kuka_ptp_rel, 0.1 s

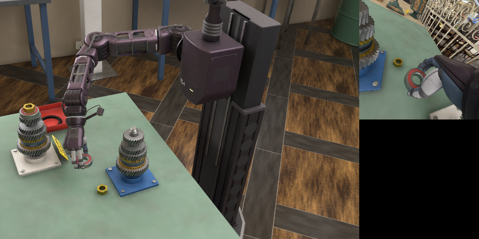R joints 86 25 -104 83 99 -34 1, 534 46 74, -15 14 -98, 58 82 3, 52, tips 13 8 105, 20 72 105, 4 72 105, -8 34 48, -18 34 44. Torso joints 597. Base. Camera 847 1045 992, -46 -68 -58, -86 50 10

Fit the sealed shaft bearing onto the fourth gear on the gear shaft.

PTP_REL {A1 2.10, A2 0.66, A3 1.24, A4 1.31, A5 0.65, A6 -2.19, A7 1.12}
GRIP(36.8)
